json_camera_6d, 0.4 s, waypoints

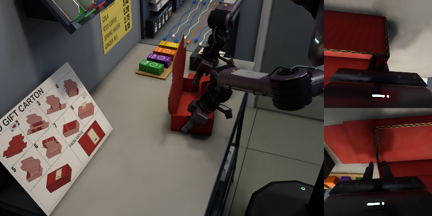R 141 -115 1532, -37 70 61, -18 59 -79, 26. L 87 71 1350, -51 62 59, -20 59 -79, 9. Base. Camera 891, -1 -80 -60
{"right": {"position": [0.141, -0.115, 1.532], "rotation": [0.912, 0.399, 0.091, -0.179, 0.588, -0.788], "gripper": 0.026}, "left": {"position": [0.087, 0.071, 1.350], "rotation": [0.837, 0.518, 0.177, -0.198, 0.587, -0.785], "gripper": 0.009}, "base": [0.000, 0.000, 0.000]}

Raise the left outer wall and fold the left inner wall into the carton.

{"right": {"position": [0.144, -0.141, 1.512], "rotation": [0.935, 0.354, 0.027, -0.201, 0.590, -0.782], "gripper": 0.026}, "left": {"position": [0.088, 0.066, 1.347], "rotation": [0.836, 0.519, 0.178, -0.199, 0.590, -0.782], "gripper": 0.000}, "base": [0.000, 0.000, 0.000]}
